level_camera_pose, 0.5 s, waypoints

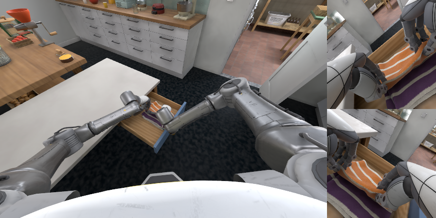R -10 671 446, -18 98 11, 35 -4 94, 0, tips 18 45 133, 25 61 135, 6 61 135, -11 56 131. L -130 670 509, -2 100 3, -57 1 -82, 0, tips 18 -46 132, 25 -61 135, 6 -61 135, -11 -57 132. Base. Camera 1415, 0 80 60, 100 0 0
R497668362482598511535496594000t500500500i500500500m500500500r500500500 L468667377498600503443501418000t500500500i500500500m500500500r500500500 B500500500

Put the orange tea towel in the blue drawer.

R494673357482598511535496594000t501517493i498488496m500493497 L464672373t501486494i498510496m500505498r500499500
